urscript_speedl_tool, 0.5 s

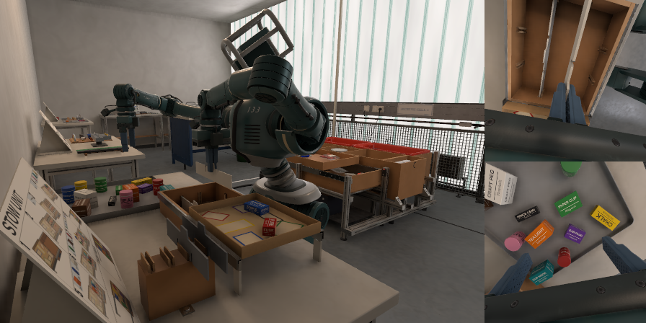R -448 188 1168, 1 100 0, -13 0 99, 110. L -96 218 915, 0 100 -1, 84 1 54, 2. Base. Camera 1169, 0 21 98, 100 1 0

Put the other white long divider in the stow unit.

speedl(in_tool([0.000, 0.000, 0.000, 0.00, 0.00, 0.00]), a=5) # right
rq_move(0) # right
speedl(in_tool([0.025, 0.024, 0.027, 0.00, 0.00, 0.00]), a=5) # left
rq_move(254) # left
set_base([0.000, 0.000, 0.000])
